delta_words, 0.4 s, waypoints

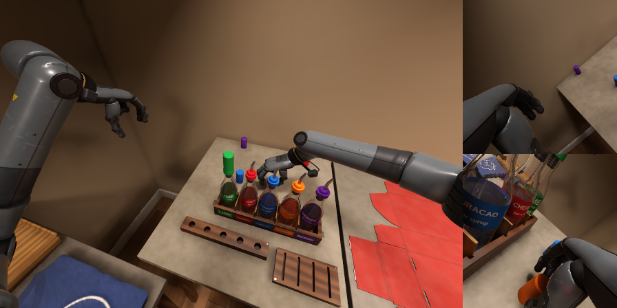R 155 550 460, -6 100 0, -98 -6 20, 43, tips 17 17 123, 26 77 125, 6 77 124, -13 40 67. L -290 280 448, 2 100 6, -37 6 -93, 64, tips 16 -6 123, 27 -87 125, 6 -87 125, -13 -40 66. Base. Head 8 41. Camera 598, 0 66 75, 100 0 0

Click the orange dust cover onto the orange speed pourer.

R down 1 near 1 tipaway 0 close 8t500505500i500495500m500496500r500500500 L right 0t500500500i500500500m500500500r500500500 B500500500 E501500
